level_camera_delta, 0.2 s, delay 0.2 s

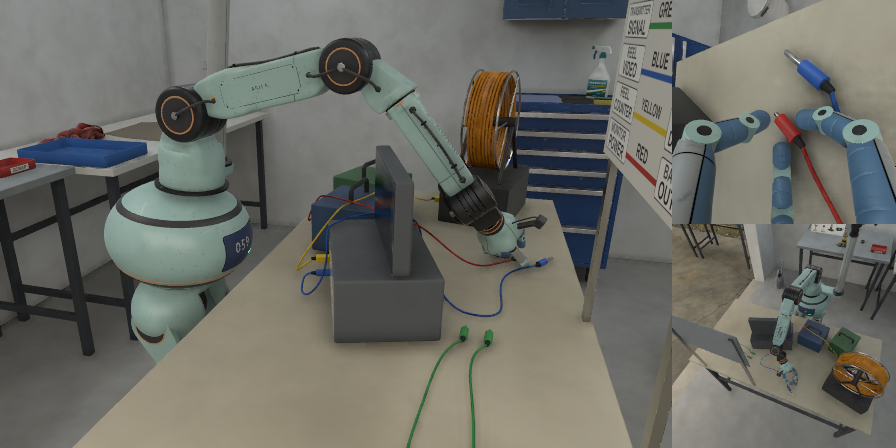R 404 474 1114, 57 65 50, -49 76 -43, 29, tips 0 -23 147, 20 9 146, -20 9 146. Base. Camera 493, 0 34 94, 100 0 0

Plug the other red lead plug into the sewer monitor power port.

R500505500500500500476t500511497i489495496m512496496
